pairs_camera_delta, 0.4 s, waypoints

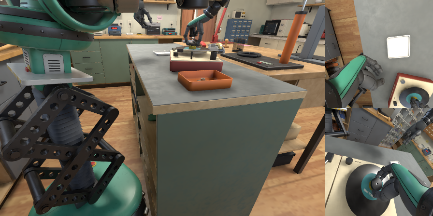R 157 -337 833, -2 89 46, -87 -24 43, 36, tips 15 20 125, 24 72 126, 6 71 126, -10 40 66, -21 39 59. L -77 -508 972, 59 78 -22, 43 -54 -73, 14, tips 15 -32 125, 24 -61 125, 6 -61 125, -10 -40 66, -21 -39 60. Base. Camera 1057, 1 -88 -47

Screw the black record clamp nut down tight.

R: position x=+1 y=+2 z=-1 rotation rx=-0.8 ry=+27.4 rz=+14.4 grip=-19 thumb thumb_x=+3 thumb_y=+30 thumb_z=-9 index index_x=-2 index_y=-17 index_z=-4 middle middle_x=+0 middle_y=-14 middle_z=-5 ring ring_x=+0 ring_y=+0 ring_z=-5 little little_x=+1 little_y=+2 little_z=-5 | L: position x=+0 y=+0 z=+0 thumb thumb_x=-1 thumb_y=+1 thumb_z=+0 index index_x=+0 index_y=+0 index_z=+0 middle middle_x=+0 middle_y=+0 middle_z=+0 ring ring_x=+0 ring_y=+0 ring_z=-1 little little_x=+0 little_y=+0 little_z=+0 | base forward=+0 left=+0 turn_left=+0.0
